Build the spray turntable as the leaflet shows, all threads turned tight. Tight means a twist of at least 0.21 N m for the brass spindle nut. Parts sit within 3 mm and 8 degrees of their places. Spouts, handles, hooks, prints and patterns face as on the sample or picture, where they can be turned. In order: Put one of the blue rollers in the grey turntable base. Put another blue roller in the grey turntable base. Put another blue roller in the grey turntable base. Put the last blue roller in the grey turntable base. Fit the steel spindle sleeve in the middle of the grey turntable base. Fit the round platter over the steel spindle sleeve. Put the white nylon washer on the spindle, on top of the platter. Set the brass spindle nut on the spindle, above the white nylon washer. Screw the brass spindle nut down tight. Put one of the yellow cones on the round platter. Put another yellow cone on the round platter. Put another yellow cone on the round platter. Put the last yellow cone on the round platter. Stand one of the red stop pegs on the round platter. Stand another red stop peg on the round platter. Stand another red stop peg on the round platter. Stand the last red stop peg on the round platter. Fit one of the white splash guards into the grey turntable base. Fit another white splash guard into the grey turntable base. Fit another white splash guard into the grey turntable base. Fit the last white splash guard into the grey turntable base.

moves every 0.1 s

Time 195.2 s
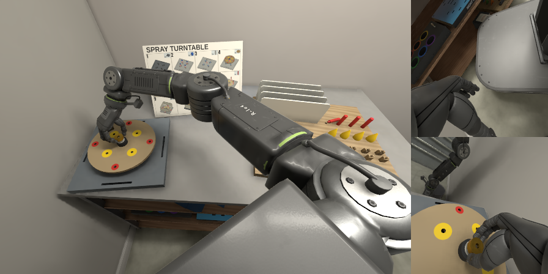C553 R423616337500600500435500424024t513520605i520556606m506557606r492534556l482533550e502563327 L440738207487589455475454415080t513510603i518411604m503410605r489410602l476412586e417618195 E468552

Rt501513497i499496499m499493498l500500498
Rt501510498r500500497
R502499500500502500500t500510498i499495499m500493498l501500498
R502499500500507500500r500500498l501500498
R502499500500523500500r500500498e523493515
R502499500501543500500t501511498r500500498l500500498
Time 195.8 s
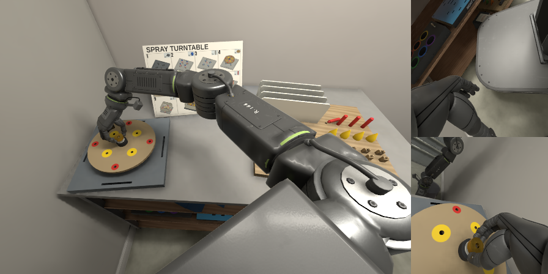C553 R423615337501600501425501434022t513521604i520556605m505556606r492534552l483533546e505562329 L440738207487589455475454415080t513510603i518411604m503410605r489410602l476412586e417618195 E468552

R502499500501557500500t501512497i499494498m500492497r500500498l500500498
R502499500500563501500t500514496i499493498m500491497r500500498e530456514
R502499499499562503500t500514496i499492498r500500498l500500498
R503499499499558503500r500500498
R503499499499554502500m499491497r499501498l500501499e487453489
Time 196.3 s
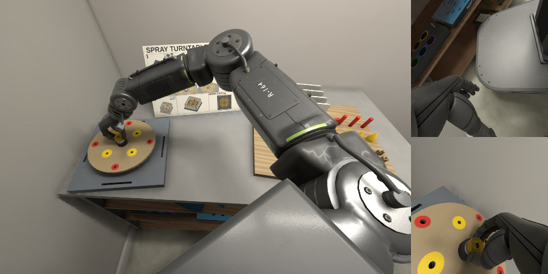C553 R422616337502600501401502511022t513522604i520556605m506557606r492534548l482533544e515545334 L440738207487589455475454415080t513510603i518411604m503410605r489410602l476412586e416619195 E468552

R503499499500555502500e487481492
R502499500500561501500e486507495
R502498501501568502500
R502498501502571502500
R502498500502572501500m499490496r500501499l500501499e455507475
